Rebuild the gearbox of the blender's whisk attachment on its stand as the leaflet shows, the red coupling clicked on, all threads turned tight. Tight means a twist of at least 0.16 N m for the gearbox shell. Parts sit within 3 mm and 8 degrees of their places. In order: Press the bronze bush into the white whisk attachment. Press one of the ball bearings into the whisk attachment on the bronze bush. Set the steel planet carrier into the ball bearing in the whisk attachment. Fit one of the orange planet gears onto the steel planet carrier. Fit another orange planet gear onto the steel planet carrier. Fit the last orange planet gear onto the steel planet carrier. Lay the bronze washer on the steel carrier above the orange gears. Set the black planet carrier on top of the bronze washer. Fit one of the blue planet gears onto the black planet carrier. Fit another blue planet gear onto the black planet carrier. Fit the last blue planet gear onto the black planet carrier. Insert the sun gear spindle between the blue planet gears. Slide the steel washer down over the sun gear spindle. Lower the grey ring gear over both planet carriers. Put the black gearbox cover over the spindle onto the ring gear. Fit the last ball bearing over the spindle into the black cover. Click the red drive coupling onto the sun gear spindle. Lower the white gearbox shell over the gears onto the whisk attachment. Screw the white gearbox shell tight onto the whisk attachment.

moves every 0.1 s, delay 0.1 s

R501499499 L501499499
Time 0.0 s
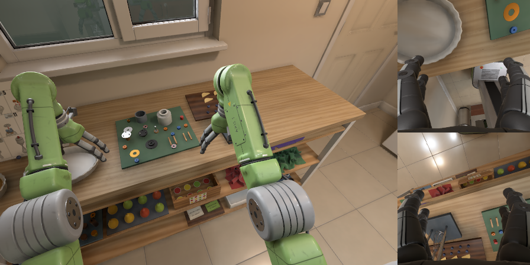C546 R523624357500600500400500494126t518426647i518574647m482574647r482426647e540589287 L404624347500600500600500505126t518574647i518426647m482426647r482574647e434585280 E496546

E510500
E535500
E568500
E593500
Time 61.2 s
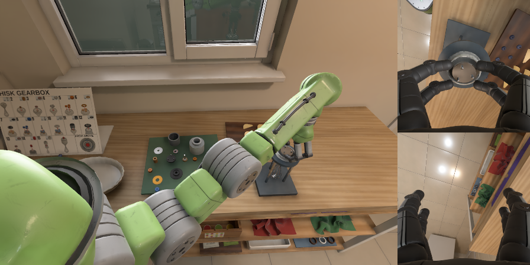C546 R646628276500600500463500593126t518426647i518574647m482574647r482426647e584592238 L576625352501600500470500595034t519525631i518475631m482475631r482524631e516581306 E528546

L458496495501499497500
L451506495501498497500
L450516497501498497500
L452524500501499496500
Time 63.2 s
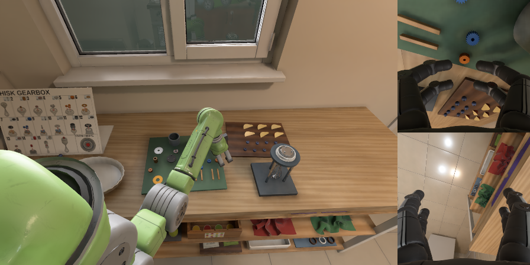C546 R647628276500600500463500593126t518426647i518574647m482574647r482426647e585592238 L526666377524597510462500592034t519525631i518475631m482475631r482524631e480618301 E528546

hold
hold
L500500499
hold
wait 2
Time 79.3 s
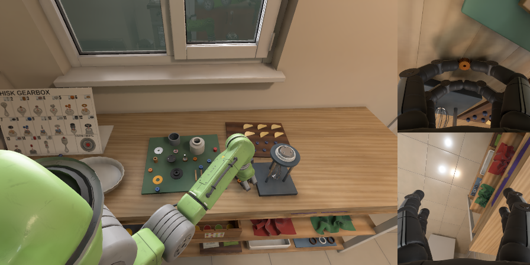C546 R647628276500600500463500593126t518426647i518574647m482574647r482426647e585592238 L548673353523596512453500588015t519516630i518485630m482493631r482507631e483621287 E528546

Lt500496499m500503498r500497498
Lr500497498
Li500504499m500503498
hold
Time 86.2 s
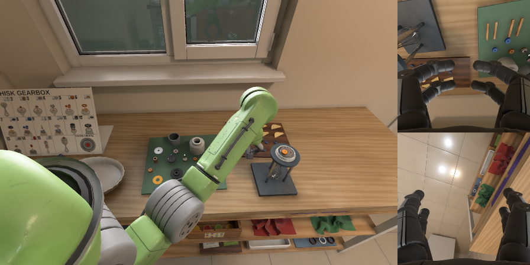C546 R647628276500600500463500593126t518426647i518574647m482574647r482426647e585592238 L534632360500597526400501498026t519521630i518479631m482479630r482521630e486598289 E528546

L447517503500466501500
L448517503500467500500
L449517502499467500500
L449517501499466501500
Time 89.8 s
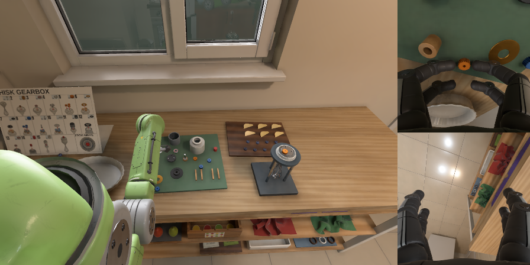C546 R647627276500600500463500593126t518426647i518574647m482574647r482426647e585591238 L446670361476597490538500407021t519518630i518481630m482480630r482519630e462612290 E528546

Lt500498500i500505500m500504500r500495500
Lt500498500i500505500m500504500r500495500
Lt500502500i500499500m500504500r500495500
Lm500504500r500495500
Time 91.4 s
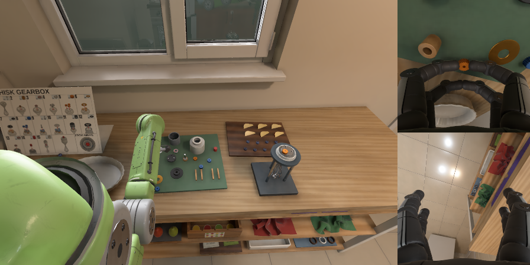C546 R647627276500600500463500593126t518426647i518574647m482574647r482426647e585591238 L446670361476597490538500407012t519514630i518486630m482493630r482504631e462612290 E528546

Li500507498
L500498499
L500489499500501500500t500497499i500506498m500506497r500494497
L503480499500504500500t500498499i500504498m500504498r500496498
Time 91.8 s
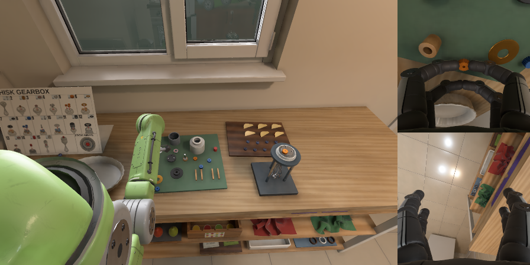C546 R647627276500600500463500593126t518426647i518574647m482574647r482426647e585591238 L446669361476597490538500407011t519513630i518486631m482493630r482504631e462612290 E528546

L515473500500511500500
L529470501500518500500
L540473500500521500500i500505498m500505498r500495498
L546479500500522500500t500496498i500506497m500506497r500494497
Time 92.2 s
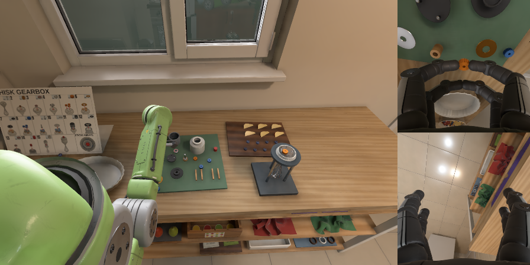C546 R647627276500600500463500593126t518426647i518574647m482574647r482426647e585591238 L457656361474597497514500401012t519514630i518486631m482493631r482504631e466607287 E528546

L549481501500523499500r500493496
L550482501499523499500t500495498i500507497m500507496
L549482501499522500500i500508496m500508495r500492495
L549482500500522500500t499495497i500509495m500509495r500491494
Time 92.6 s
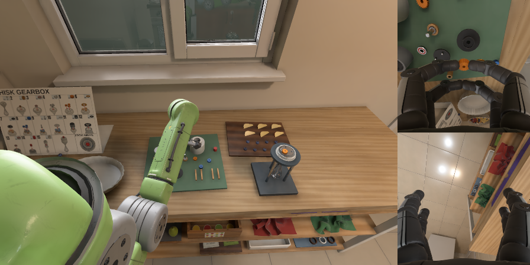C546 R647627276500600500463500593126t518426647i518574647m482574647r482426647e585591238 L479648362474596505480500402011t519513631i518486630m482493631r482504631e471605288 E528546

L549482500500522499500i500508496m500508496r500492495
L549482500500522499500t500496498i500507497m500507497r500493496
L549482500500522499500m500508496
L549483500500522499500t500497499i500505498m500505497r500495497
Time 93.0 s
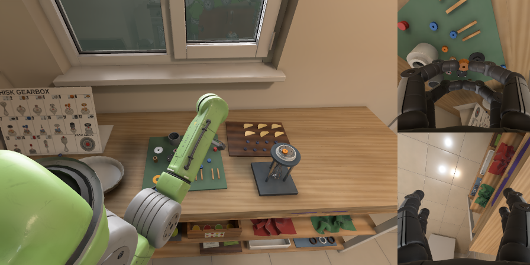C546 R647627276500600500463500593126t518426647i518574647m482574647r482426647e585591238 L502640362477596514448500414011t518513630i518486631m482493631r482504631e478602290 E528546

L548483500500522499500t500497498i500506497m500506496r500494496
L548482500500522499500t500496498i500507497m500507496r500493496
L548482500500522500500t500495497i500508496m500508496r500492495
L549482499500522500500t500496498i500507497m500507497r500493496
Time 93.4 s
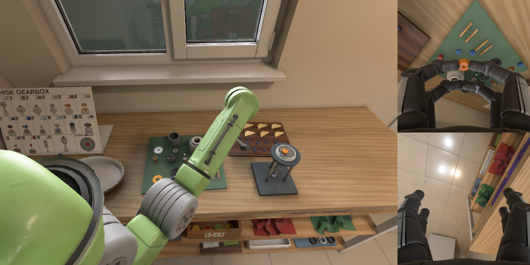C546 R647627276500600500463500593126t518426647i518574647m482574647r482426647e585591238 L524633363483596520423499437011t518513631i518486631m482493630r482504631e488598294 E528546

L549483499500521499500t500495497i500507496m500508496r500492495
L548483499500521499500i500508496m500508495
L548483498500521499500i500509496m500509495r500491495
L549484498500522499500
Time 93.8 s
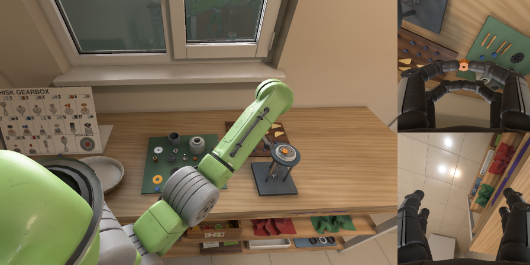C546 R647627276500600500463500593126t518426647i518574647m482574647r482426647e585591238 L546625362490597524406499465011t518513630i518486630m482493631r482504631e500593298 E528546

L549485498500522499500
L548486498501520498500
L544490498501513498500
L538493498500505499500
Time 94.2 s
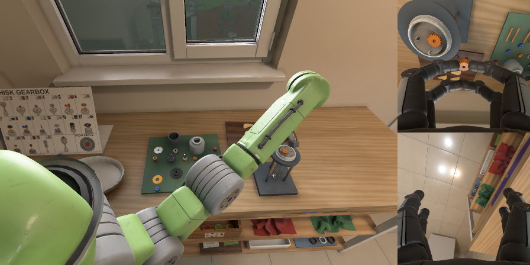C546 R646627276500600500463500593126t518426647i518574647m482574647r482426647e584591238 L568620361497597526400499492011t518513630i518486631m482493631r482504631e512587301 E528546

L527496499
L517499499501500499500
L507501500
hold
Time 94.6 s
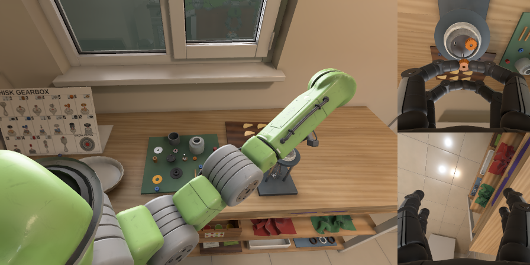C546 R646627276500600500463500593126t518426647i518574647m482574647r482426647e584591238 L577619361498597526400499493011t518513630i518486631m482493631r482504631e518583302 E528546

L498499499500500499500
hold
L498500500
L498500500
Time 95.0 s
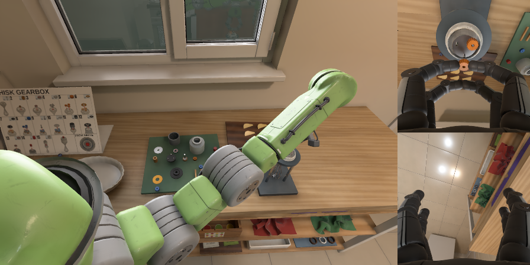C546 R646627276500600500463500593126t518426647i518574647m482574647r482426647e584591238 L577619361498597526400500493011t518513630i518486631m482493631r482504631e518583302 E528546

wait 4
L498499499
hold
hold
L498502499
L497505499
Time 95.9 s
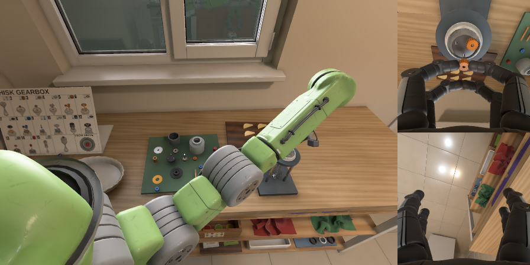C546 R646627276500600500463500593126t518426647i518574647m482574647r482426647e584591238 L577619361498597526400500493011t518513630i518486631m482493631r482504631e518583302 E528546

L497507499
L498507499
L499506500
L499504500
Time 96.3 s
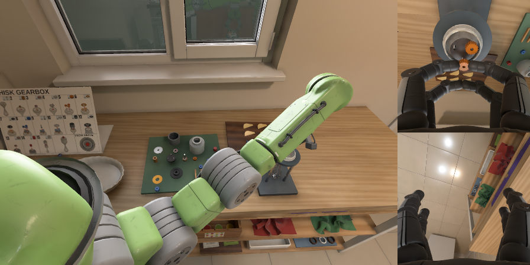C546 R646627276500600500463500593126t518426647i518574647m482574647r482426647e584591238 L577623361498597526400500493011t518513630i518486631m482493631r482504631e517585302 E528546

L499504499
L499504499
L499503499
Lt500496498i499506497m500506497r500494496
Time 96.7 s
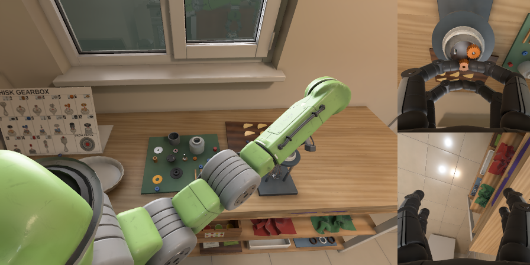C546 R646627276500600500463500593126t518426647i518574647m482574647r482426647e584591238 L577624361498597526400500493011t518513630i518486631m482493631r482504631e517586302 E528546

Lt500497498i499505497m500505497r500495497
Li499505497
L499500500t500498499i499504498m500504498
hold
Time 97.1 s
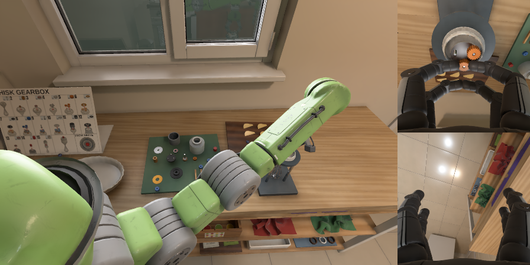C546 R646627276500600500463500593126t518426647i518574647m482574647r482426647e584591238 L577625361498597526400500493011t518514630i518486630m482493631r482504631e517587302 E528546

Li499504499
Lt500498499i499503499m500503498r500497498
Lt500499500i500501500m500501500r500499500
Lt500501500i500499500m500499500r500501500
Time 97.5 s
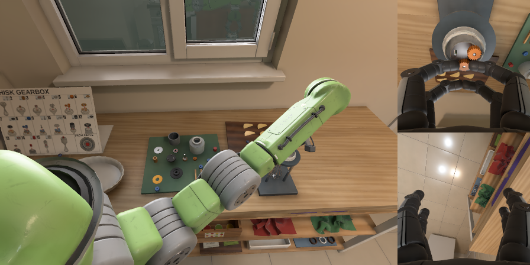C546 R646627276500600500463500593126t518426647i518574647m482574647r482426647e584591238 L577625361498597526400500493012t518514631i518486630m482492631r482505631e517586302 E528546

Lt500501500m500499500r500501500
Lt500502500i500498500m500498500r500502500
Lt500503500i500497500m500498500r500502500
Lt500506500i500494500m500493500r500507500
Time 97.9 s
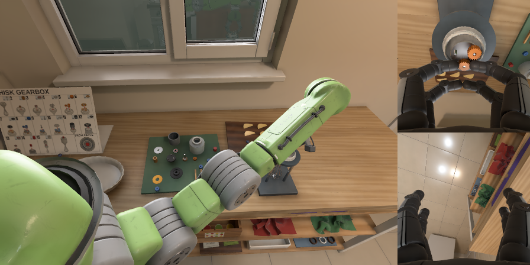C546 R646627276500600500463500593126t518426647i518574647m482574647r482426647e584591238 L577625361498597526400500493015t518516631i518485630m482490631r482506631e517586302 E528546

Lt500508499i500490500m500490499r500513499
Lt500508500i500490500
Lt500503500i500492501
Lt500498500m500498500
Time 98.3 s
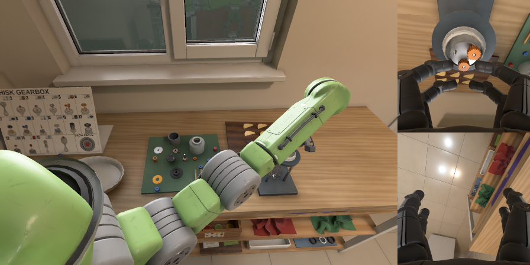C546 R646627276500600500463500593126t518426647i518574647m482574647r482426647e584591238 L577625361498597526400500493035t518525630i518474630m482481630r482519630e517587302 E528546

Lt500495500i500502500
L498499499i500506500r500501500
Li500507500
hold
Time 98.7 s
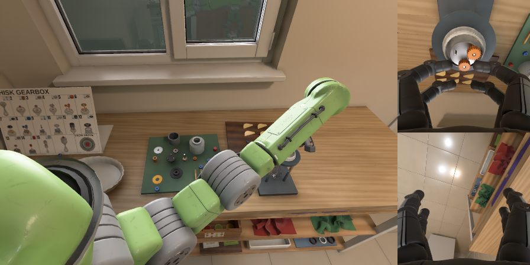C546 R646627276500600500463500593126t518426647i518574647m482574647r482426647e584591238 L577625361498597526400500493027t518520630i518477631m482480630r482520630e517587302 E528546

hold
hold
L494492501500501500500t500504500i500498499m500495500r500504500
L487485504499503500500t500508500i500493499m500492500r500508500
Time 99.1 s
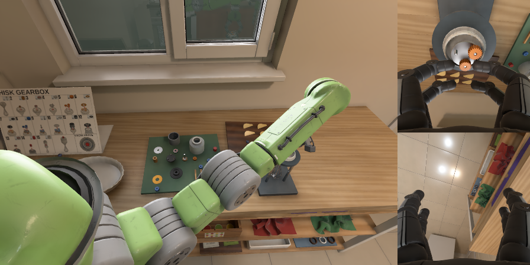C546 R646627276500600500463500593126t518426647i518574647m482574647r482426647e584591238 L577625361498597526400500493026t518520630i518478631m482480630r482520631e517587302 E528546

L473487509497507500500
L461494514496510500500i500495500
L454502517496511500500
L452509518495511500500
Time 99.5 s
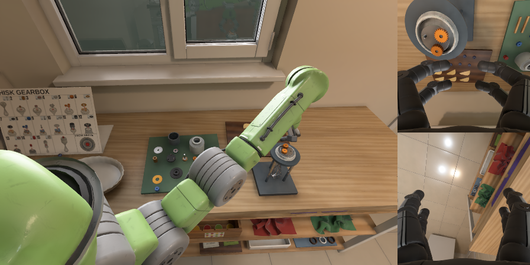C546 R646627276500600500463500593126t518426647i518574647m482574647r482426647e584591238 L562621367502598521400500507040t518528630i518472630m482473630r482528631e507588305 E528546

L453514518495512501500
L455517517496512501500
L455519516496512501500
L455520517495512502500
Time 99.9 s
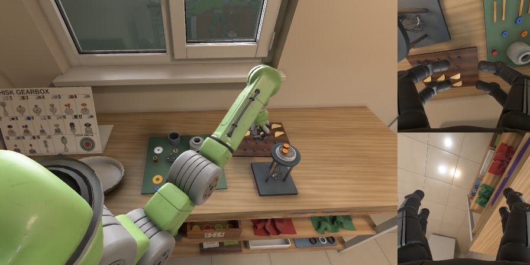C546 R647627276500600500463500593126t518426647i518574647m482574647r482426647e585591238 L545627374504599515403501523040t518528630i518472630m482472630r482528631e499593307 E528546

L456521517495512502500
L456521516496512502500
L456521516496512502500
L456521516496512502500
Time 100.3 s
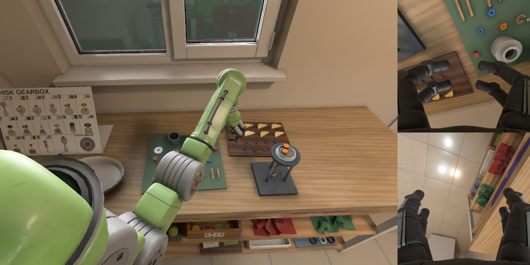C546 R647627276500600500463500593126t518426647i518574647m482574647r482426647e585591238 L523638382503600506410501543040t518528630i518472630m482472630r482528631e488599312 E528546

L456521517497512502500
L457521516497511503500
L462521514498508503500
L469520511499505501500
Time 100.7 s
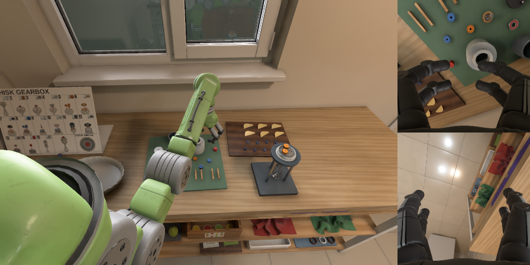C546 R647627276500600500463500593126t518426647i518574647m482574647r482426647e585591238 L505648389501600500418500557040t518528630i518472630m482472630r482528631e481603318 E528546

L480517507500503500500
L490513502500501501500
L496506500
L499501499
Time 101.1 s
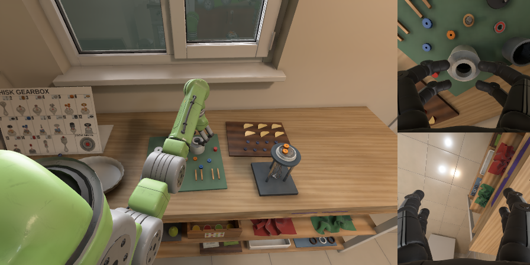C546 R647627276500600500463500593126t518426647i518574647m482574647r482426647e585591238 L500654392500600500419500559040t518528630i518472630m482472630r482528631e479606319 E528546

hold
hold
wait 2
L500500499
L501500499
